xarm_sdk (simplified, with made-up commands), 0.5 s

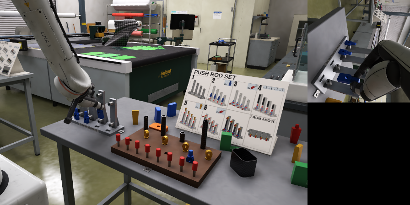R 587 156 120, 82 -4 -57, 5 100 1, 2, tips 22 48 176, 23 79 178, 9 64 89, -15 61 79, -31 59 72. Base. Camera -53 -539 462, 79 51 -33, 55 -83 2
arm.set_servo_cartesian([587.5, 156.5, 119.8, 179.2, 55.1, 176.5])
arm.set_gripper_position(14)
arm.move_thumb(21.6, 48.3, 176.0)
arm.move_index(22.8, 79.4, 178.2)
arm.move_middle(9.2, 64.1, 88.8)
arm.move_ring(-14.8, 61.0, 79.4)
arm.move_little(-31.3, 59.0, 71.8)
base.move(0.0, 0.0, 0.0)

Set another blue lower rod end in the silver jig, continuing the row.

arm.set_servo_cartesian([611.3, 218.7, 69.5, 177.3, 58.1, 175.3])
arm.set_gripper_position(0)
arm.move_thumb(23.9, 61.3, 172.1)
arm.move_index(24.9, 66.4, 173.8)
arm.move_middle(9.1, 64.1, 88.7)
arm.move_ring(-14.3, 60.8, 78.9)
arm.move_little(-30.2, 59.0, 72.5)
base.move(-0.2, -0.2, 0.0)
